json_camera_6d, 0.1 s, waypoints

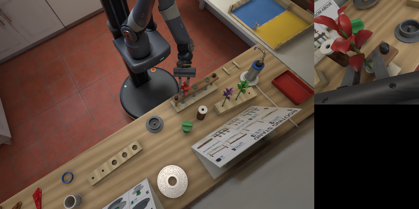R 138 -71 960, -2 98 20, -99 -4 13, 24. Base. Camera 1815, -10 -40 -91
{"arm": {"position": [0.138, -0.071, 0.960], "rotation": [-0.136, 0.199, -0.970, -0.991, -0.045, 0.129], "gripper": 0.024}, "base": [0.000, 0.000, 0.000]}

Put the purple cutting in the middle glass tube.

{"arm": {"position": [0.138, -0.080, 0.964], "rotation": [-0.140, 0.194, -0.971, -0.990, -0.042, 0.134], "gripper": 0.024}, "base": [0.001, 0.000, 0.000]}
